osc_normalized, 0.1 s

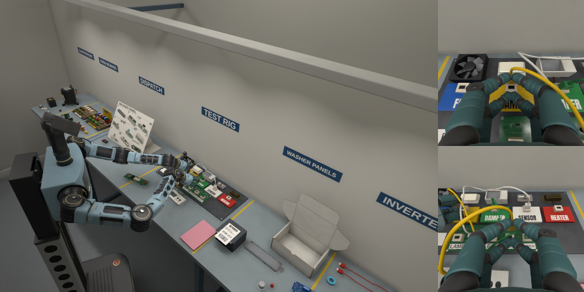R 674 -31 128, 68 31 -67, 42 -91 0, 0, tips 19 -6 131, 19 10 132, -19 4 131, -19 -5 131. L 699 165 75, 68 34 -65, 42 -91 -3, 1, tips 19 9 130, 19 -8 131, -19 -4 131, -19 5 131. Base. Camera 279 -1179 1219, 35 75 -57, 92 -39 5

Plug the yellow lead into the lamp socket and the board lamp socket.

[0.000, 0.000, 0.000, 0.000, 0.000, 0.000, 1.00, 0.000, 0.000, 0.000, 0.000, 0.000, 0.000, 0.000, 0.000, 0.000, 0.000, 0.000, 0.000, -0.009, 0.000, -0.012, 0.000, 0.000, 0.000, 1.00, 0.000, 0.000, 0.000, 0.000, 0.000, 0.000, 0.000, 0.000, 0.000, 0.000, 0.000, 0.000, 0.000, 0.000, 0.000]
